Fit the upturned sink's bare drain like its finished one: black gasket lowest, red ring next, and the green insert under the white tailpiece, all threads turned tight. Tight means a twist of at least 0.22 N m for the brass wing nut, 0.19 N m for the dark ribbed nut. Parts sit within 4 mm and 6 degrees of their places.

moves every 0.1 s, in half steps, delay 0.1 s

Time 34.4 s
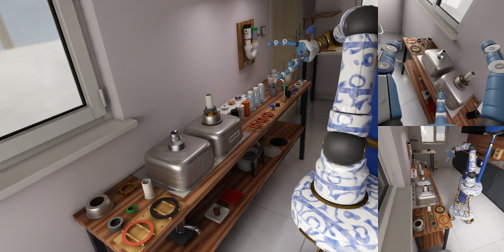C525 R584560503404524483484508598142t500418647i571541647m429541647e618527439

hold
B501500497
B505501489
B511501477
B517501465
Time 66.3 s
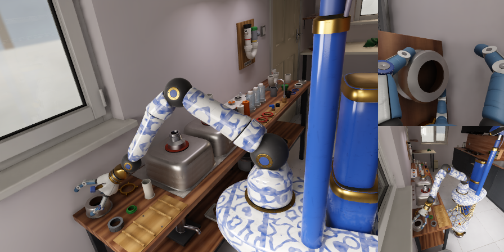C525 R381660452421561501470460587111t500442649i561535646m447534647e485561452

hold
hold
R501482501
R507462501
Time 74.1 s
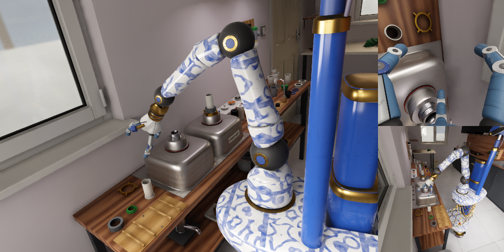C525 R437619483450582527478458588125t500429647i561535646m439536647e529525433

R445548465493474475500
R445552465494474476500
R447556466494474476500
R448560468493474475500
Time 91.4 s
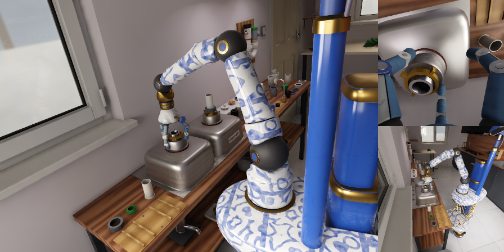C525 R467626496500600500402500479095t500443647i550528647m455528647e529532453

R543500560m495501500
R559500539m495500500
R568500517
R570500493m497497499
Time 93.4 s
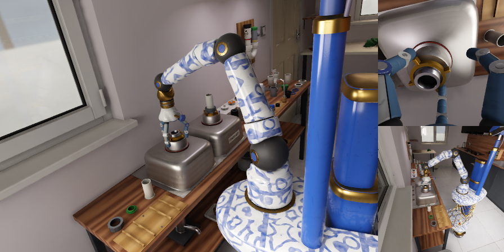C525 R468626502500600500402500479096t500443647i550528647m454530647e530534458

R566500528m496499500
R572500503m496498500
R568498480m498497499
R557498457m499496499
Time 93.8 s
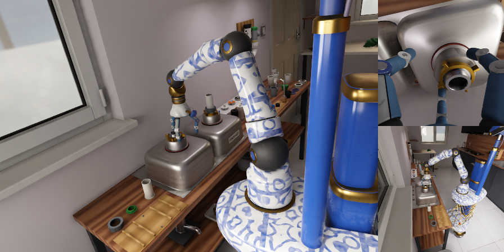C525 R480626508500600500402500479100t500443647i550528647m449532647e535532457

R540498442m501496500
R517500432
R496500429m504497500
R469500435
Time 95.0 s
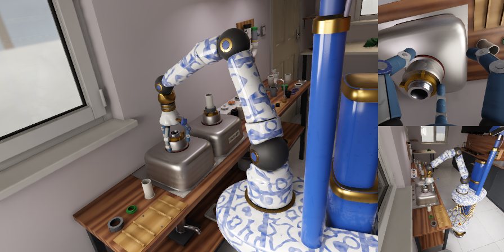C525 R469626491500600500402500479095t500443647i550528647m454527647e531530451

Rm497502500
R499498504m497500500
R493498529m496500500
R491500556
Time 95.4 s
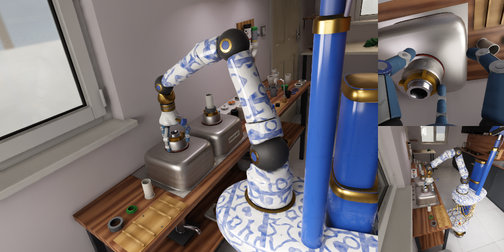C525 R469626491500600500402500479096t500443647i550528647m453529647e531530451

R500502564m496500499
R512502553m496500499e505516534
R518500537
R519498527m496499500
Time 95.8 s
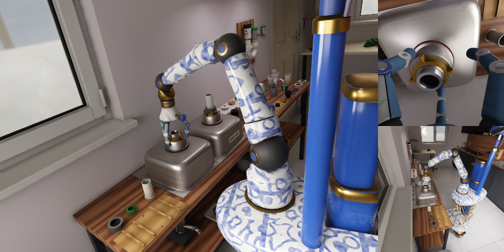C525 R468626502500600500402500479098t500443647i550528647m452529646e530534458

R512500513
hold
hold
Rm499498500
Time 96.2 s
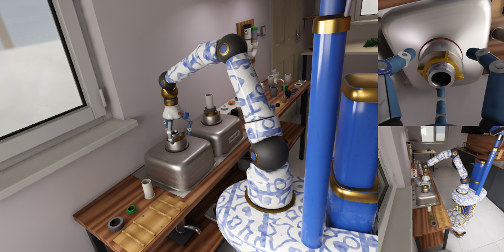C525 R471626506500600500402500479099t500443647i550528647m449529646e531535460

Rt500502500i497499500m502498500
R496500504500498500500t500508500i492496500m507496500
R493500507t500511500i489494500m511494500
R491500510500498500500i489494500m511494500
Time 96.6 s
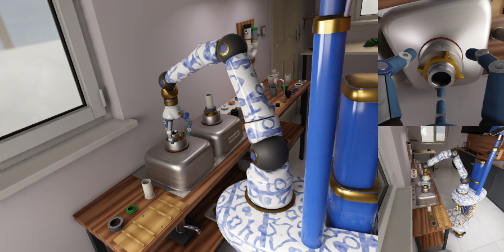C525 R471626506500600500402500478093t500446647i547527647m451528646e531535460

R491500510500498500500t500506499i490494500m510494500
R493500507500496500500t500509500i496498500m510494500
R495500506t500505500i496498500m500499500
Rt500505500i499500500m498501500
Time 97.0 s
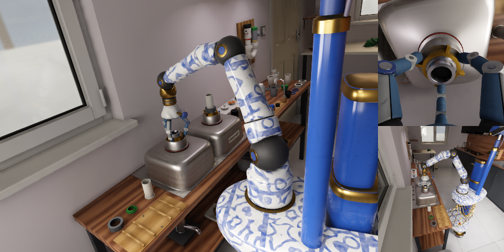C525 R469627508500600500403500477069t500457647i536520647m463522647e530536462

Rt500503499i495498499m505497499
Rt500509498i487494497m513492497
Rt500514496i481490494m519489495
Rt500515496i480489494m518489495
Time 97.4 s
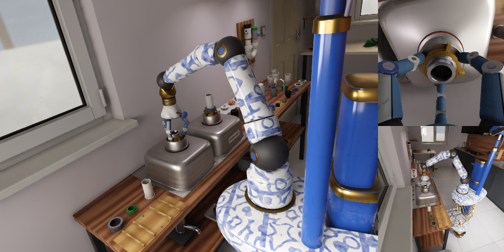C525 R469627508500600500403500476064t500461646i535519646m465520646e530536462

Ri480490494
R500500500500508500500m517490495
R500500500500542500500
R499500501500578500500
R499498501499596499500
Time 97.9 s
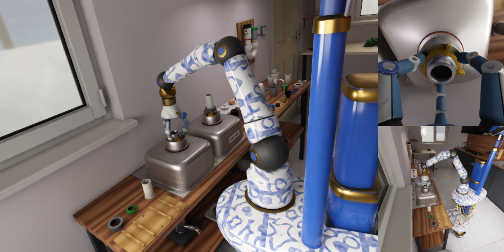C525 R469627508500600500401500488063t500461646i535519646m465520646e529536462

R499498501499594499500
R500500500500562500500
Ri478494494m514488495
R500498500500506500500
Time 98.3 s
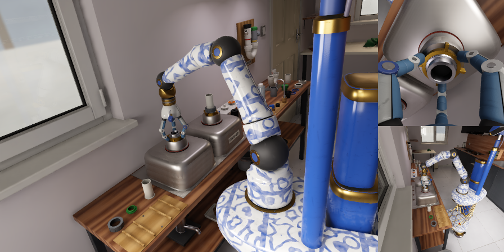C525 R469627509500600500411500545063t500461646i537517646m467522646e526535459

Ri477495494m513486495
hold
Rt500511497i482496496m510490497
Rt500504499i494499499m503496499
Rt500499500i501500500m500501500
Rt500499500i501501500m499501500
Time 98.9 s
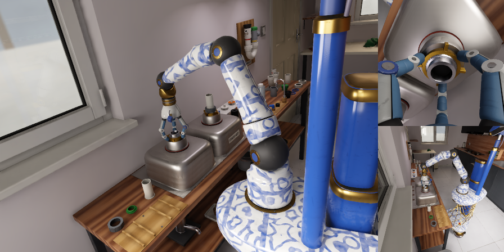C525 R469627509500600500411500547065t500460646i538517646m467523646e526535459

Rt500499500i501501500m498501500
Rt500498500i501502500
Rt500494500i504504500m494502500
Rt500489500i507507500m488503500
R500500500t500492500i505506500m490502500
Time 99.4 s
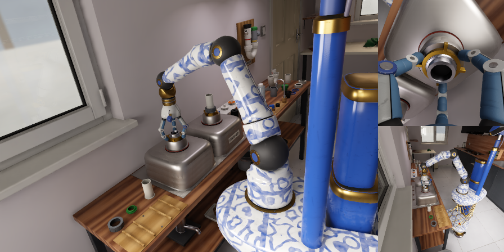C525 R468627509500600500412500548075t500454646i541520646m463525646e526535459

Ri503505500m493501500
hold
Rm500500501
Ri500501500
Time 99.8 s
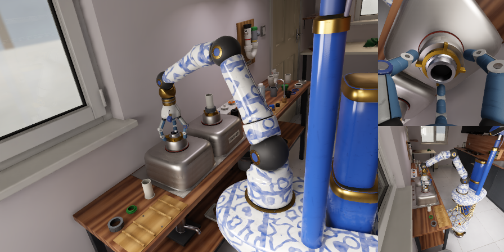C525 R468627509500600500412500548088t500448646i545526646m455527647e526535459

Rm501499500
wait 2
R499478499t500506500i495497500m504497500
R495456493t500511500i490494500m509495500
R481448476t500512500i490494500m510494500
R466458454t500511500i490494500m510494500
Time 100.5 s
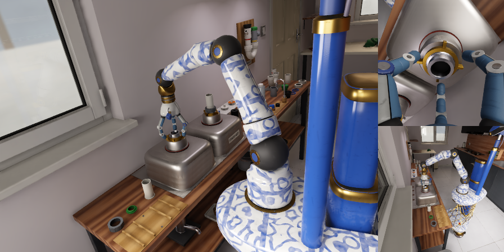C525 R468622508500600500412500548078t500454647i541524646m459524647e527534458

R448480432500498500500t500502500i497498500m503498500
R437502418t500508499i490494498m510494498
R432522414t500502500i497498500m503498500
R432532414t500506499i494496499m506496499
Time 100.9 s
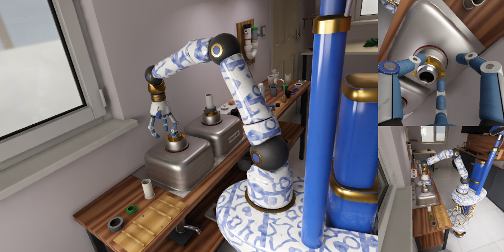C525 R456618493500600501412500547053t500465646i530517646m470517646e522533451

R432538416t500499501i502501501m499501501e464512498
R435542416i502501501
R438546419499498501500
R438550419t500499500i501501500
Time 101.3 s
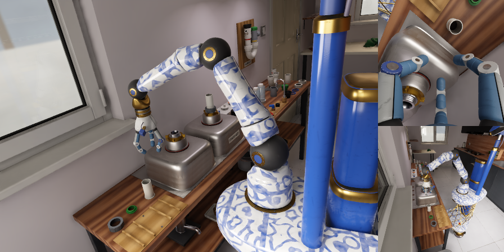C525 R443626475500600501412500547053t500465647i530517647m470517647e514536450

R438554422
R440558426
R444564427
R445568430499498501500
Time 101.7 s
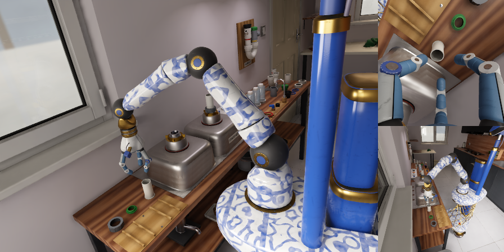C525 R432637461500600500411500546054t500465647i530517647m470517647e505540449

R451576438
R461580450
R475570468
R488554484
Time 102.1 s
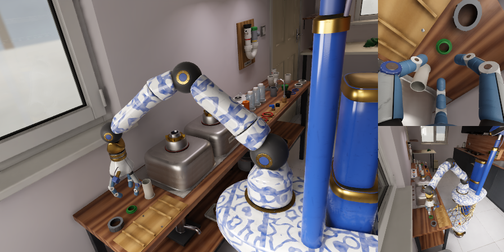C525 R421654446500600500411501545054t500465647i530517647m470517647e490551446

R496530496
hold
hold
R500498500
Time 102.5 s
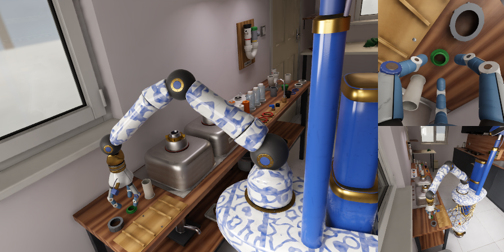C525 R420660445500600500411500545054t500465647i530517647m470517647e488553446

R500502500
R503518500e496510507
R504536501e491518510
R504542501
R501536501
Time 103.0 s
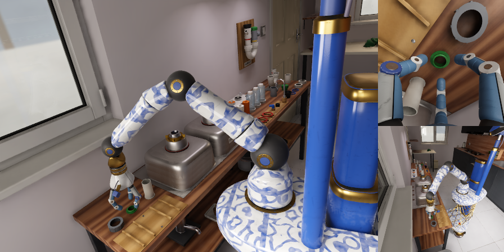C525 R420664445500600500411500545054t500465647i530517647m470517647e487555447

R503522500
hold
R500498500
hold
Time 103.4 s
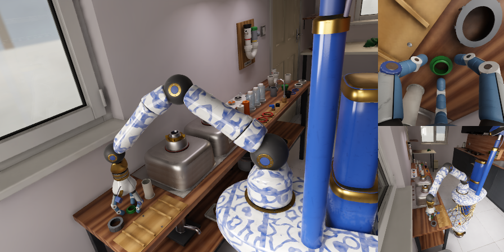C525 R420669445500600500411500545054t500465647i530517647m470517647e486557448

Rt500503500i498499500m502498500
Rt500509500i493496500m507496500
Rt500513500i490494500m510494500
Rt500513500i490494500m511494500
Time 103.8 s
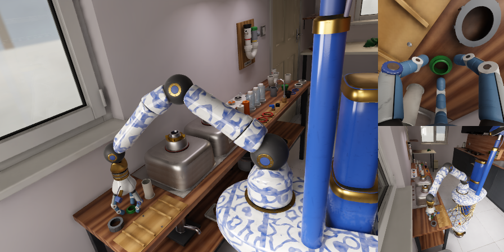C525 R420669445500600500411500545048t500469647i528516647m472516647e486557448

Rt500506500i491495500m506496500
Rt500505500i495497500m500500499
Rt500503498i497498498m503498498
Rt500507497i493496496m508496497
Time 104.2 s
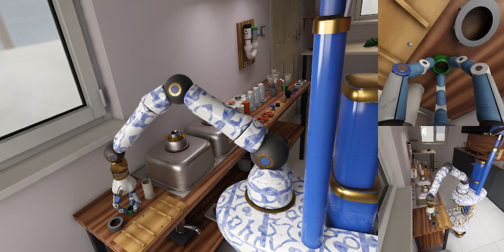C525 R420668445499600500411500545029t500478648i520512648m479511647e486557448

Rt500509496i489493494m513493495
Rt500509496
Rt500509496
hold
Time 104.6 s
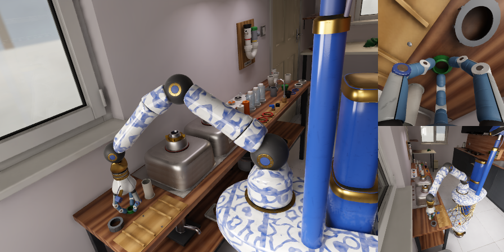C525 R420668445499600500411500545028t500480646i521512647m480511647e486557448

hold
R500482500
R503460503501504499500
R511436512500512500500
R519420524500520500500
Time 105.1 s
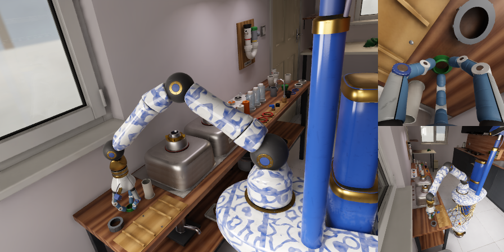C525 R420665446500600500411500546028t500480646i521512647m480512647e487555447

R532414542499526499500
R543416557499528499500
R551422566500530500500
R555428570501530499500
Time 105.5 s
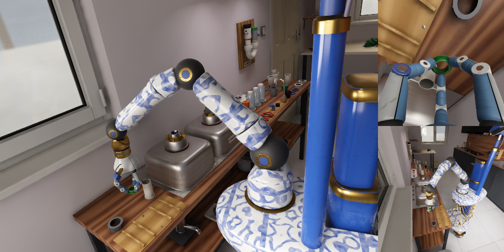C525 R427648454499600500421500561028t500480646i521512647m480512647e498545447

R558434573500530497500
R557438577499530499500
R559440579500528500500
R560442580501528499500
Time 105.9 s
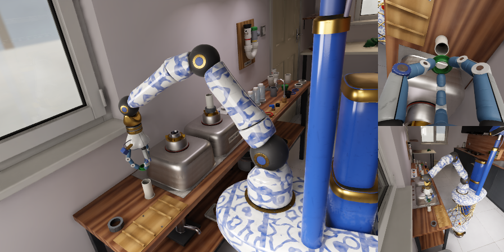C525 R438633469499600500436500577028t500480646i521512647m480512647e510537448

R562446581500530497500e542484510
R562450581499530499500
R565454584500530500500
R565458584501530499500
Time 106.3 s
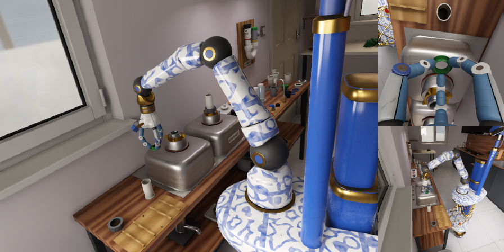C525 R453620488499600499456500590028t500480646i521512647m480512647e521532449

R563464582501528499500
R559476579501526499500
R546498559500522500500
R529516539500516500500
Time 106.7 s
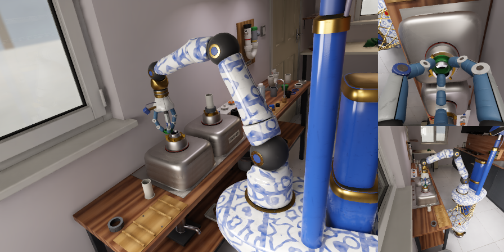C525 R464614503500600500473500596028t500480646i521512647m480512647e524532451

R514516518
R505506507501502499500
hold
hold
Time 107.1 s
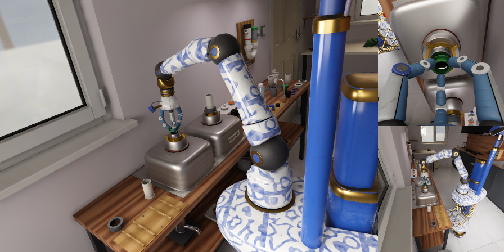C525 R468617509500600500480500598028t500480646i521512647m480512647e524533453

R500510497
R503520497
R501522499
R500520500
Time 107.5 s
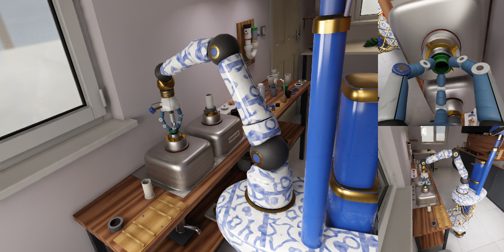C525 R468619508500600500480500598028t500480646i521512647m480512647e524533454

R500520500
R500524500
hold
hold
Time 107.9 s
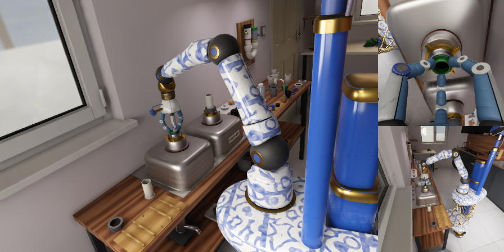C525 R469620508499600501480499598028t500480646i521512647m481512646e524533454

R499518499m511493495
R499514499t500504499i491496497m507495497
R499508499t500497500i498500499m500499499
R500504500t500491501i503503500m495502500
R500502500t500491500i504503500m494503500
